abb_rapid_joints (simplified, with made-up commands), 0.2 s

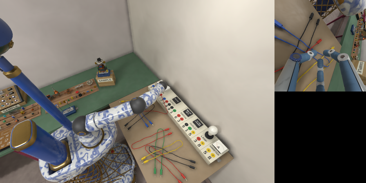R joints 19 77 52 64 -26 97 -77, 478 101 100, -69 19 -70, -10 93 35, 21, tips 0 -19 147, 16 9 147, -16 9 146. Torso joints 587. Base. Camera 232 -505 1052, 24 60 -76, 88 -47 -10
MoveAbsJ [19.3,77.2,52.3,64.0,-26.4,97.2,-77.0], v10, fine, tool0;
g_MoveTo 20.6;
Set_thumb [0.0,-18.7,146.8];
Set_index [15.8,8.7,147.0];
Set_middle [-15.7,9.3,146.4];
Set_torso [587.0];
Set_base [0.0,0.0,0.0];

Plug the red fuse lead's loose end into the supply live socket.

MoveAbsJ [19.5,79.9,51.2,64.9,-26.8,96.0,-78.5], v150, fine, tool0;
g_MoveTo 21.0;
Set_thumb [0.0,-19.1,146.5];
Set_index [15.4,9.0,146.8];
Set_middle [-15.7,9.4,146.3];
Set_base [0.1,0.1,0.0];
